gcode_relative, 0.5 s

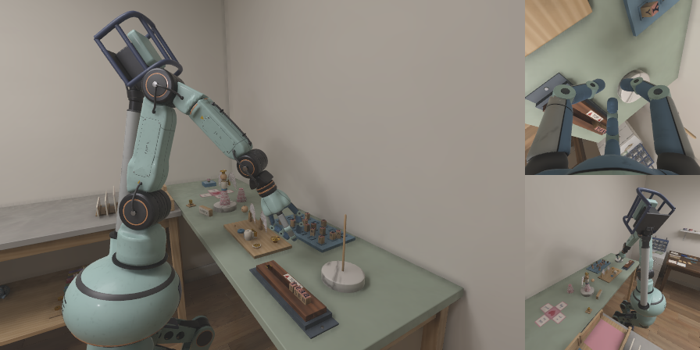R 352 -255 102, 39 -27 -88, 45 -78 44, 28, tips 0 -21 147, 19 11 147, -19 11 146. Base. Camera -83 -887 458, 46 86 -22, 88 -47 -2

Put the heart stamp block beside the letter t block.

G91 G1 X72.0 Y104.6 Z0.6 A-7.0 B6.0 C33.1 S27.8
